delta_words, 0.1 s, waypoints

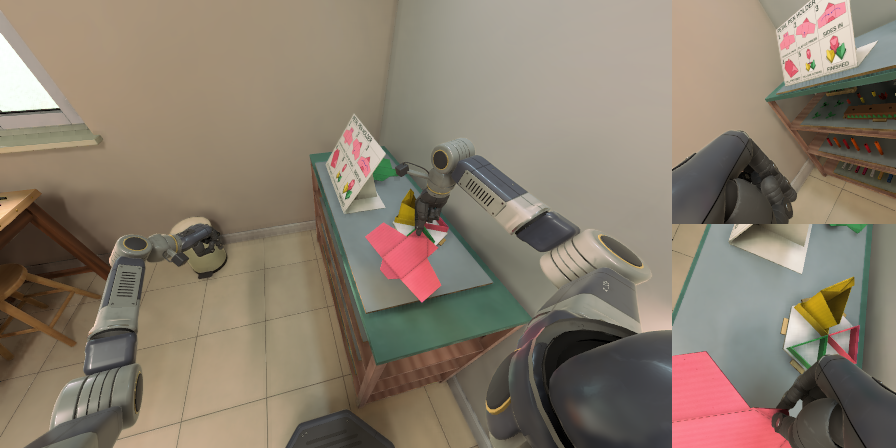R 243 485 466, -9 86 -51, 15 52 84, 0, tips 16 47 123, 16 58 124, 6 45 63, -10 43 56, -22 42 51. L -386 583 489, 21 94 27, -35 33 -88, 0, tips 21 -44 80, 17 -48 124, 6 -43 75, -10 -40 66, -22 -39 59. Base. Camera 675, 0 70 72, 100 0 0

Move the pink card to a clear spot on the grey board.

R left 38 down 31 near 1 tipnear 1 ccw 8 open 1t502513495i501490496m500498501r500499500l500500500 L right 0 tipaway 0t500500500i500500500m500500500r500500500l500500500 B500500500
